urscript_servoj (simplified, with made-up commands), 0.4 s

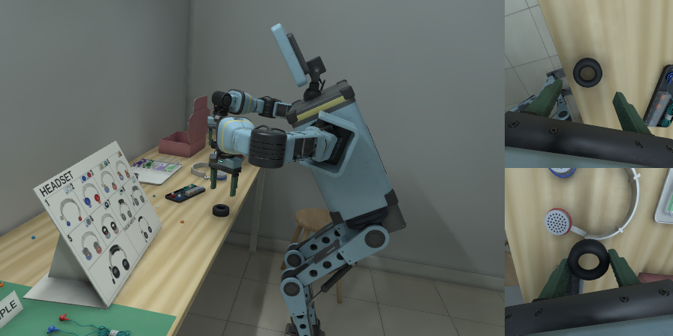R joints 116 40 -78 97 87 -99 129, 543 -205 121, 2 1 -100, 95 31 2, 59. L joints 135 67 -105 131 -87 85 125, 394 288 90, 0 0 -100, 89 -46 0, 80. Torso joints 345. Base. Camera 125 1550 586, 13 -94 -30, -98 -17 10
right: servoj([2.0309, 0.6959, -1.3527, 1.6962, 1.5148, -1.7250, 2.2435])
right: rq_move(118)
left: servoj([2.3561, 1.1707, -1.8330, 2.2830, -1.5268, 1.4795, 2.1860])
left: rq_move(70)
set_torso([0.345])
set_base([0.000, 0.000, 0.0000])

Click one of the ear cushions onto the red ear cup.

right: servoj([1.9599, 0.7974, -1.3854, 1.9438, 1.4942, -1.6676, 2.3966])
right: rq_move(141)
set_base([0.000, 0.000, -0.0001])
